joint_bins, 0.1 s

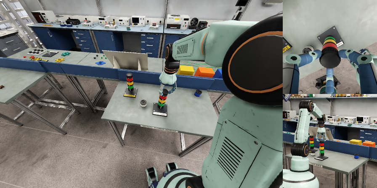R joints 4 10 100 1 62 167, 444 -32 1060, 0 1 -100, -99 -14 0, 44, tips 0 -30 146, 26 16 146, -26 15 146. Torso joints 254. Base. Camera 51 195 1501, 66 -13 -74, -19 -98 0

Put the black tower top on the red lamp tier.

128 128 128 128 128 127 53 128 125 129 132 130 130 124 131 130 128 128 128 128
